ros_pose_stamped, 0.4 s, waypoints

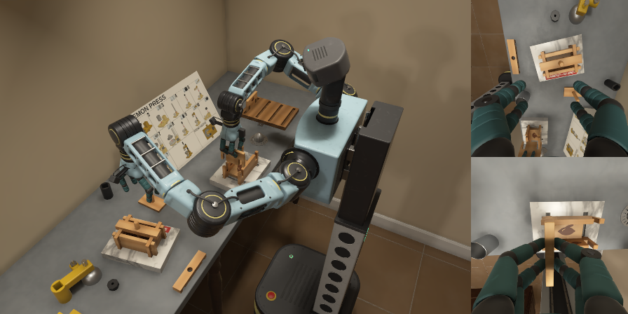R 369 45 171, -1 -3 -100, -3 -100 3, 5, tips 19 -11 130, 19 11 131, -19 11 131, -19 -11 131. L 462 431 282, 0 0 -100, 100 -1 0, 70, tips 19 43 131, 19 -43 131, -19 -43 131, -19 43 131. Base. Camera -170 977 1113, 37 -65 -67, -88 -48 -1
right_pose: {position: {x: 0.3692, y: 0.0448, z: 0.1706}, orientation: {x: 1.000, y: -0.017, z: -0.002, w: 0.014}}
right_gripper: {position: 0.0053}
right_thumb: {thumb_x: 0.0185, thumb_y: -0.0107, thumb_z: 0.1299}
right_index: {index_x: 0.0186, index_y: 0.0109, index_z: 0.1305}
right_middle: {middle_x: -0.0186, middle_y: 0.0106, middle_z: 0.1308}
right_ring: {ring_x: -0.0186, ring_y: -0.0109, ring_z: 0.1306}
left_pose: {position: {x: 0.4621, y: 0.4314, z: 0.2825}, orientation: {x: 0.711, y: 0.703, z: -0.002, w: 0.001}}
left_gripper: {position: 0.0696}
left_thumb: {thumb_x: 0.0186, thumb_y: 0.0429, thumb_z: 0.1310}
left_index: {index_x: 0.0186, index_y: -0.0430, index_z: 0.1312}
left_middle: {middle_x: -0.0186, middle_y: -0.0430, middle_z: 0.1311}
left_ring: {ring_x: -0.0186, ring_y: 0.0426, ring_z: 0.1311}
base: {forward: 0.0000, left: 0.0000, turn_left: 0.000}

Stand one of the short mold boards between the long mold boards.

right_pose: {position: {x: 0.3684, y: 0.0458, z: 0.1558}, orientation: {x: 1.000, y: -0.013, z: -0.001, w: 0.009}}
right_gripper: {position: 0.0000}
right_thumb: {thumb_x: 0.0185, thumb_y: 0.0089, thumb_z: 0.1191}
right_index: {index_x: 0.0186, index_y: -0.0203, index_z: 0.1101}
right_middle: {middle_x: -0.0186, middle_y: -0.0214, middle_z: 0.1092}
right_ring: {ring_x: -0.0186, ring_y: 0.0214, ring_z: 0.1096}
left_gripper: {position: 0.0692}
left_thumb: {thumb_x: 0.0186, thumb_y: 0.0427, thumb_z: 0.1310}
left_middle: {middle_x: -0.0186, middle_y: -0.0430, middle_z: 0.1312}
left_ring: {ring_x: -0.0186, ring_y: 0.0430, ring_z: 0.1311}
